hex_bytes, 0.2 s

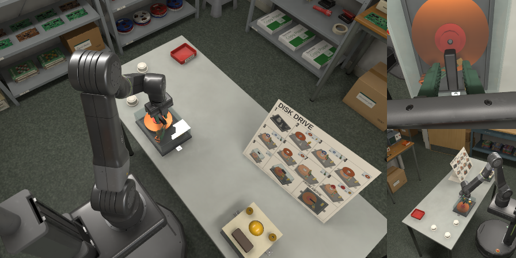R -136 1001 678, 0 100 -1, 79 0 61, 32. Base. Camera 1100, 1 85 53, 100 -1 0

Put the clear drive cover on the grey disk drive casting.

7FD7FD68880080080074E800800800
